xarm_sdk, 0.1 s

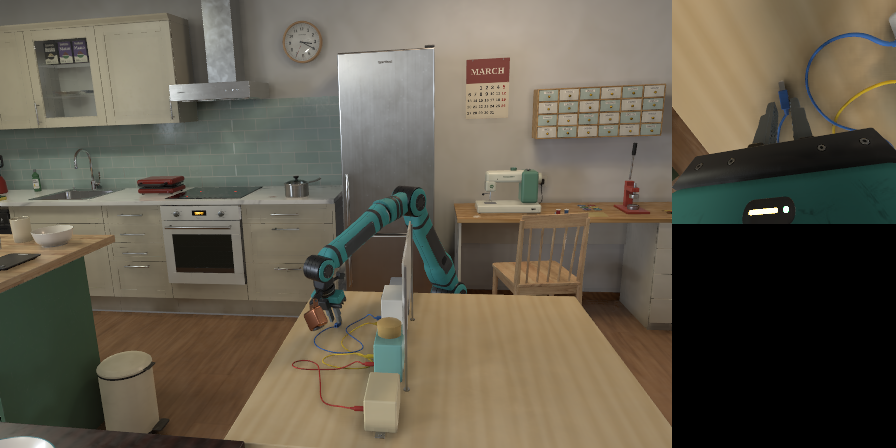R 802 -233 35, -34 7 -94, 6 100 5, 19. Base. Camera 2347 538 776, -88 -43 -22, -43 90 -4
arm.set_servo_cartesian([801.9, -232.8, 34.6, 176.8, -20.3, 177.9])
arm.set_gripper_position(146)
base.move(0.0, 0.0, 0.0)

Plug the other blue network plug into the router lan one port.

arm.set_servo_cartesian([803.3, -250.6, 51.5, 162.1, -19.1, 182.4])
